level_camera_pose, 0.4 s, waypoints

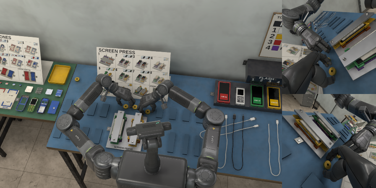R -56 1618 1008, 0 100 0, -100 0 -8, 37, tips 15 21 124, 24 72 125, 6 74 125, -10 40 66, -21 39 60. L -183 1606 1049, 0 100 0, -98 0 19, 38, tips 15 -21 124, 24 -73 125, 6 -74 125, -10 -40 66, -22 -39 60. Base. Camera 1635, -5 82 57, 100 6 0
R486904502500600500400500492037t500500500i500500500m500500500r500500500l500500500 L454901512500600500402500519038t500500500i500500500m500500500r500500500l500500500 B500500500

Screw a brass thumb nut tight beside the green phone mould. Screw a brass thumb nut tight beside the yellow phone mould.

R486905502500600500400500492038i500502500r501500500 L454905512500600500402500519038m500501501
